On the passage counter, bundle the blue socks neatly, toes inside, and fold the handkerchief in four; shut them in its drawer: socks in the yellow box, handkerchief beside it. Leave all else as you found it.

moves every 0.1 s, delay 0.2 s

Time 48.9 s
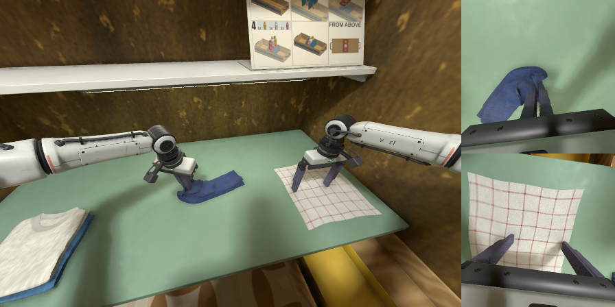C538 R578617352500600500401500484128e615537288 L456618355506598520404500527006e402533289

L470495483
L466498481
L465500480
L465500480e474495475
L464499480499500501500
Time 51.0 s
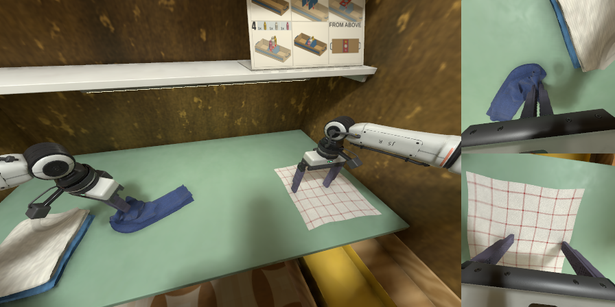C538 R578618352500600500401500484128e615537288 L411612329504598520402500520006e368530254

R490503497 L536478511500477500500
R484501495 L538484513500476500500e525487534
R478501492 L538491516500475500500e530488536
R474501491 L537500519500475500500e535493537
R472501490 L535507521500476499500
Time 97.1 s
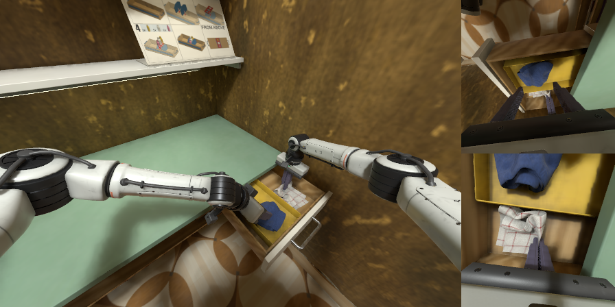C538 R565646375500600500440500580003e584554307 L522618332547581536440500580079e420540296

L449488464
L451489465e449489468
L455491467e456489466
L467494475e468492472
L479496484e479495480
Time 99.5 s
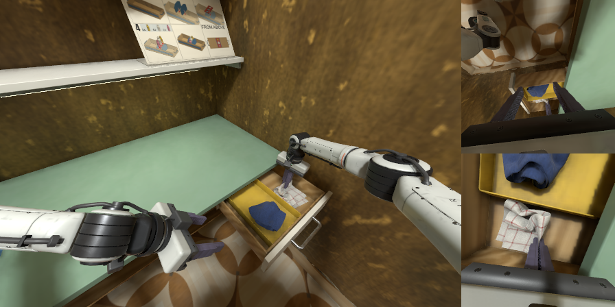C538 R566646377500600500433500574003e582555308 L485607305547581536440500580079e382530274

hold
hold
R500501501501500500525
R499501502
R499501502500502500500
R498500503500505500500
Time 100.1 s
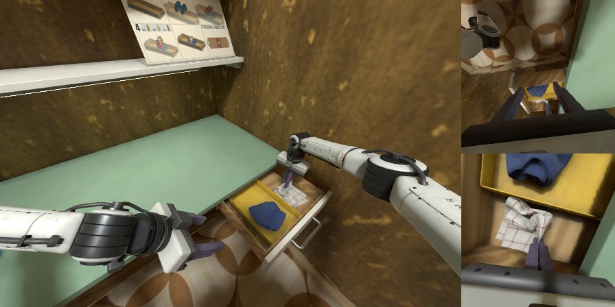C538 R567646378500600500431500572003e581555308 L485607305547581536440500580079e382530274

R497500504500506500500
R497500504501506500500
R495500505502505501500
R493500508503504503500
R490498511506502505500
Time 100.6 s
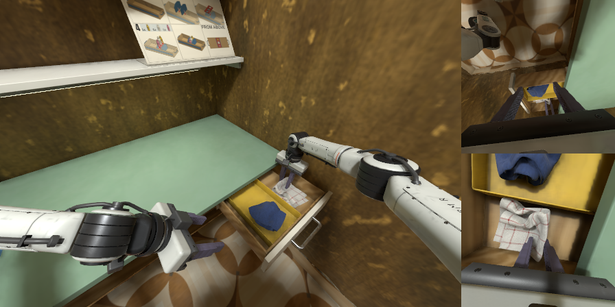C538 R566646379500600501437499578028e579555309 L485607305547581536440500580079e382530274

R489495511508500506500
R493485505506500504500
R498476497
R503473486497500498500
R507476477493500496500
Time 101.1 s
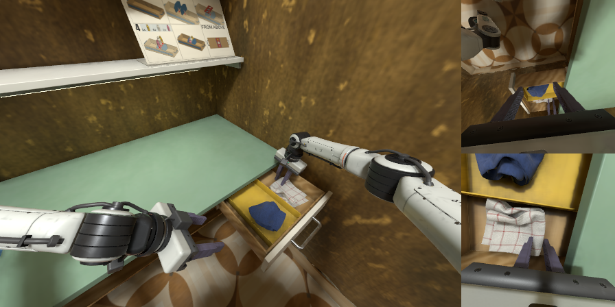C538 R561643384493599511440487579028e584554307 L485607305547581536440500580079e382530274

R507483476493500495500
R506489480494500495500
R503495489496500497500
hold
R500500499
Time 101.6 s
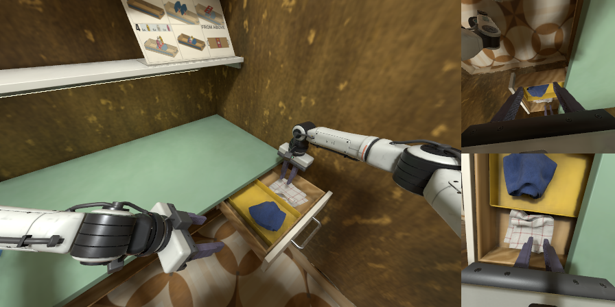C538 R564632374500600502440498580028e593547305 L485607305547581536440500580079e382530274

hold
hold
R504506496
R509513491499500500503e508501495
R515520486
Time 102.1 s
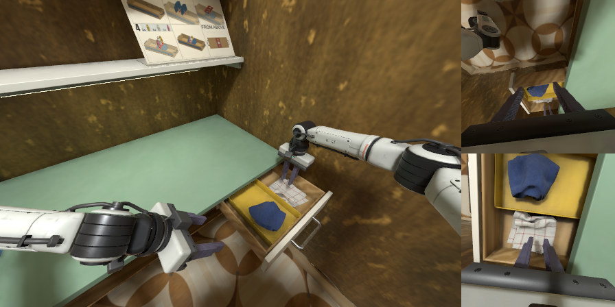C538 R564632373500600501440499580028e593546305 L485607305547581536440500580079e382530274

R517523484
R512523484 L500501500
R505520486
R497512489
R492506490
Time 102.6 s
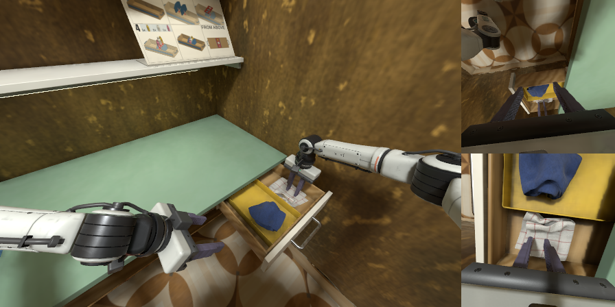C538 R571643365500600500440500580031e599549301 L485607305547581536440500580079e382531274

R488502491
R488500491
R488499491500500501497
R489498491500500501496
R491497492499500500509
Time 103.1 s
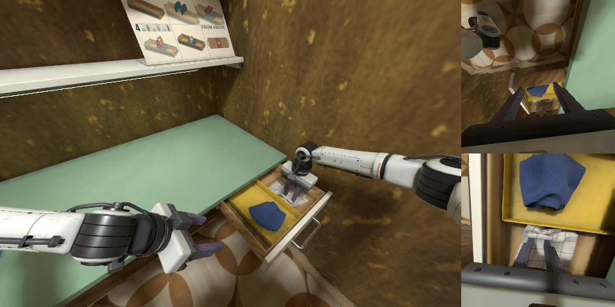C538 R566645359500600500440500580031e601550299 L485607305547581536440500580079e382531274

R492494494
R494485497500500500500
R500475500
R506466504
R510463507
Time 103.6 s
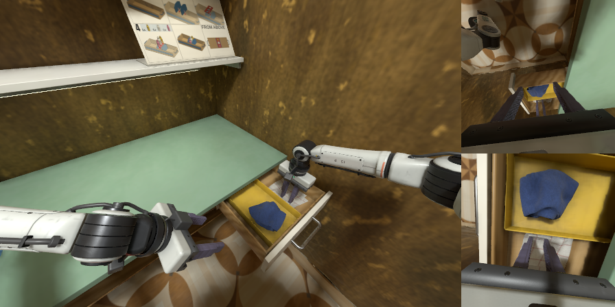C538 R561640356500600500440500580030e602549299 L485607305547581536440500580079e382531274

R510468508
R508477506
R505488504
hold
hold
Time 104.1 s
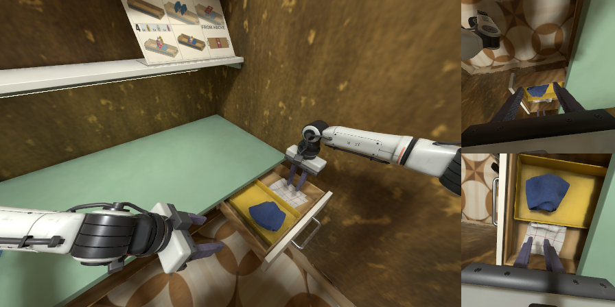C538 R566624359500600500440500580030e605542297 L485607305547581536440500580079e382531274

hold
R503500491501500501492
R507499481502500502484
R512497467505500503500
R516497455506500505470
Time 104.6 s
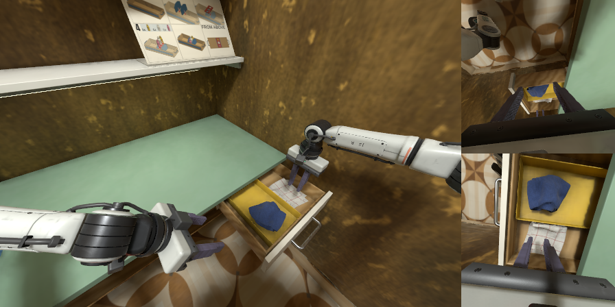C538 R567624357499600501440499580030e607541296 L485607305547581536440500580079e382531274

R518496448507500506500
R518496446507500506500
R517497445506500506500
R516501447506500505500
R511513455505500504500
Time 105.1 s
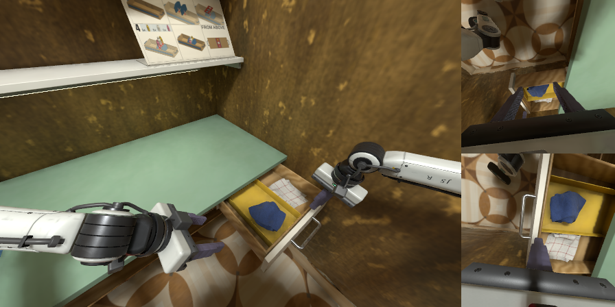C538 R575622331490598514441483579000e628539269 L485607305547581535440500580079e382531274

R506525466502500503500
R501537479
R497544491500500500500
R493538503
R490527511
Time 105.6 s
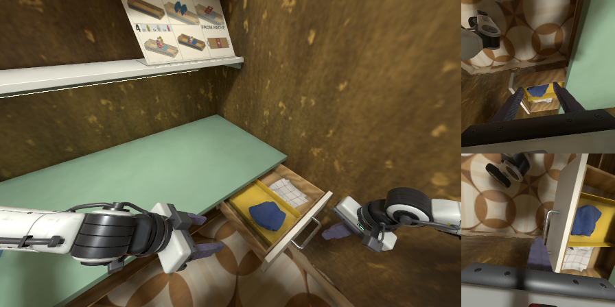C538 R579634312485597521442475577000e634535247 L485607305547581536440500580079e382531274

R484514520
R478505528e489509534
R471500538e485508539
R468499541e479509543
R467499543
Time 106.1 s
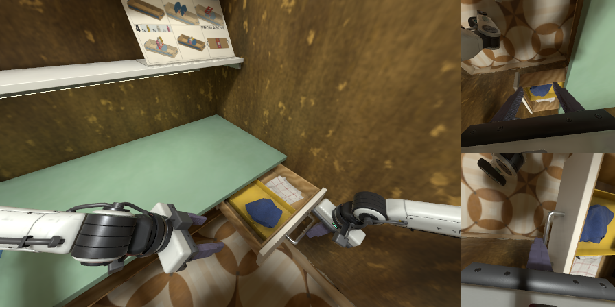C538 R571645322485597520442475578000e630542262 L485607306547581536440499580079e382531275

R467499543501500501500
R466499544
R467498544
R468498541
R471498538
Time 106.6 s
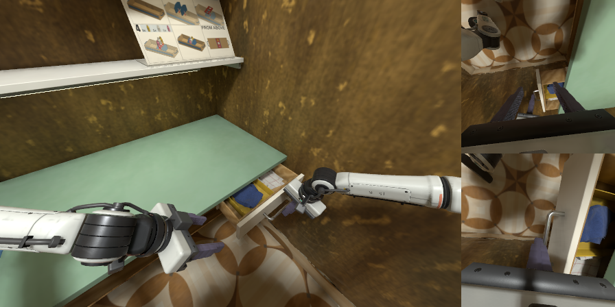C538 R554645344485597520442476578000e617547284 L485607305547581536440499580079e382531275

R474498534
R477498530e474502519
R481498525e478501515
R485497520e483501511
R489497515
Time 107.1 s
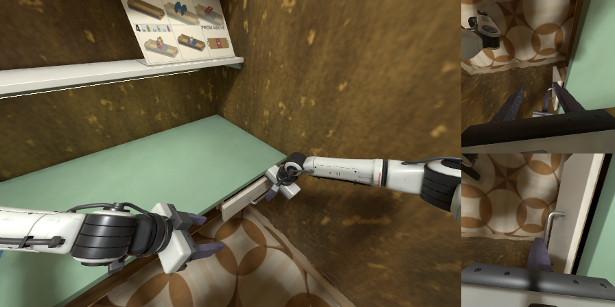C538 R541646361485597520442476578000e602550299 L485608305547581536440499580079e382531274

R491497512
R496499506
R498500503
R499500502
hold
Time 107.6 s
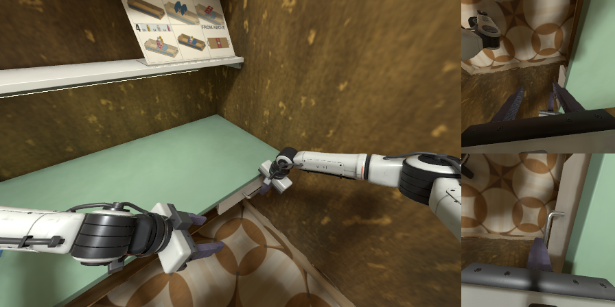C538 R537645367485597520442475577000e595551303 L485607305547581536440499580079e382531274

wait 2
R500500501
R502499496
R506497490500500500520
R512494480
R516491473500500501540
R516487468500500501540
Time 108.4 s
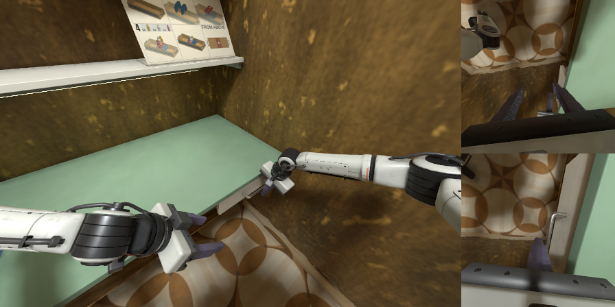C538 R538644364485597521442474577000e597550302 L485607305547581536440500580079e382531274

R513484467500499500540
R511481468500499500540
R509481471
R506486478
R504491487
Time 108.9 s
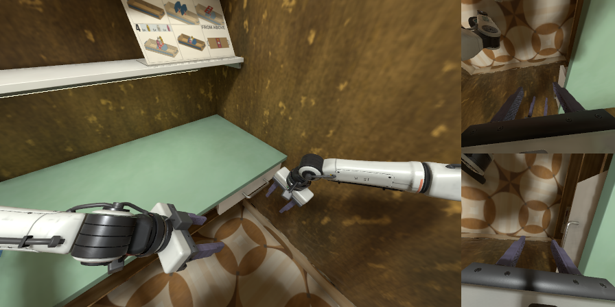C538 R546635346484596521442473577069e612545291 L485607305547581536440500580079e382531274

R502496494
hold
hold
hold
hold
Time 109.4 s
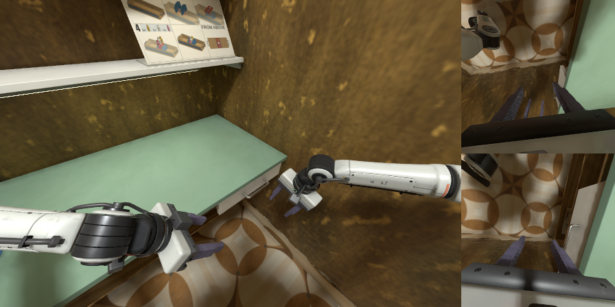C538 R547632341484596521442473577069e617543286 L485607305547581536440500580079e382531274

hold
hold
hold
hold
hold
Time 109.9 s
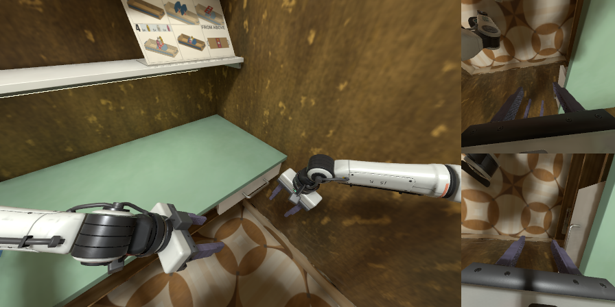C538 R547632341484596521442474577069e616543286 L485607305547581536440500580079e382531274

done
